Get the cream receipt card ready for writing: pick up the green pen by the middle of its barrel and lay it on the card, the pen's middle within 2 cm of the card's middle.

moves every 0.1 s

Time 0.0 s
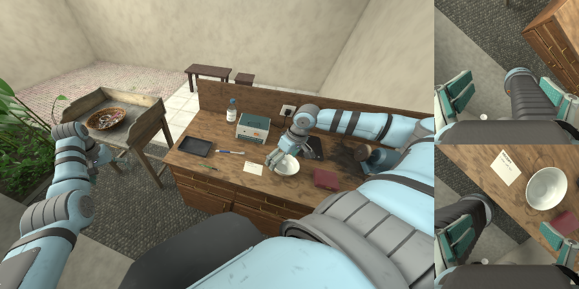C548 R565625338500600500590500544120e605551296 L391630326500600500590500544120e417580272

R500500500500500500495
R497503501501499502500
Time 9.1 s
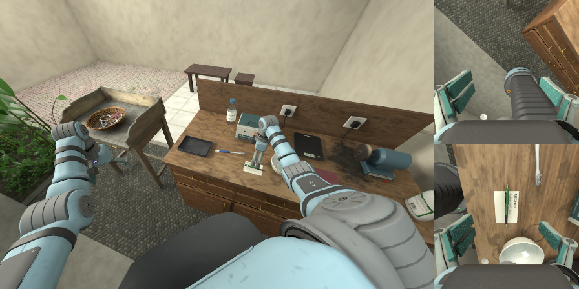C548 R550654366500600501533499594120e562603307 L391630326500600500590500544120e417580272

hold
hold
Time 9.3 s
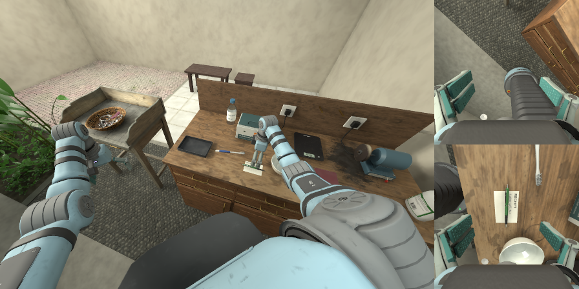C548 R550654366500600500533500594120e562603307 L391630326500600500590500544120e417580272

hold
hold
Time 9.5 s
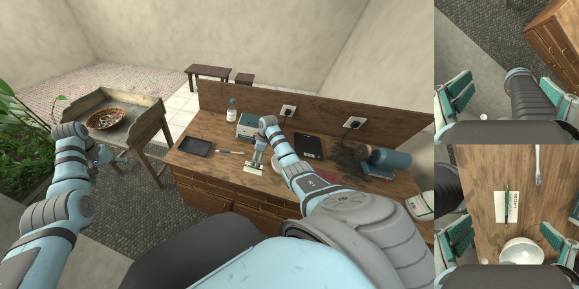C548 R550654366500600500533500594120e562603307 L391630326500600500590500544120e417580272

hold
hold
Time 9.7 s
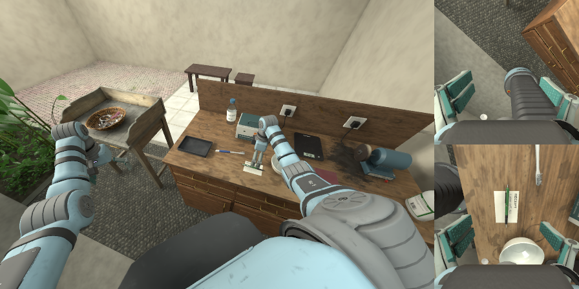C548 R550654366500600500533500594120e562603307 L391630326500600500590500544120e417580272

hold
hold
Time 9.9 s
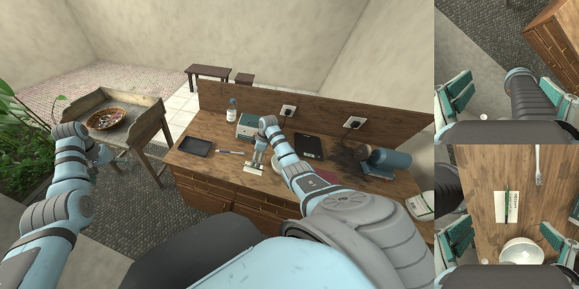C548 R550654366500600500533500594120e562603307 L391630326500600500590500544120e417580272

done
